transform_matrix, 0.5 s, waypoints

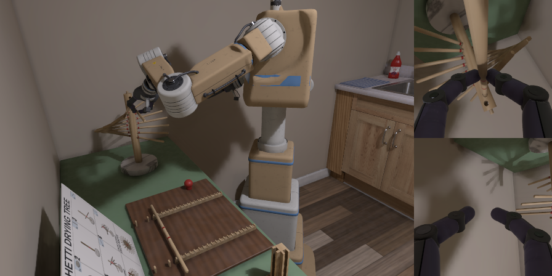R 359 -256 285, 89 11 -44, -7 99 11, 19, tips 0 -18 146, 0 17 147. L 518 204 341, 64 -33 -69, 69 64 34, 4, tips 0 11 146, 0 -10 147. Base. Camera -72 1108 654, 29 -87 -39, -95 -30 -5
right matrix: -0.451 -0.070 0.890 0.359 0.068 0.991 0.113 -0.256 -0.890 0.112 -0.443 0.285; gripper: 0.019; thumb: 0.000 -0.018 0.146; index: 0.000 0.017 0.147
left matrix: -0.330 0.690 0.644 0.518 0.696 0.639 -0.329 0.204 -0.638 0.339 -0.691 0.341; gripper: 0.004; thumb: 0.000 0.011 0.146; index: 0.000 -0.010 0.147
base: 0.000 0.000 0.000

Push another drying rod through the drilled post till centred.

right matrix: -0.450 -0.071 0.890 0.359 0.069 0.991 0.114 -0.256 -0.890 0.113 -0.441 0.285; index: 0.000 0.018 0.147
left matrix: -0.331 0.689 0.645 0.568 0.700 0.638 -0.322 0.147 -0.633 0.345 -0.693 0.341; gripper: 0.000; thumb: 0.000 0.000 0.141; index: 0.000 0.007 0.138
base: 0.000 0.000 -0.001
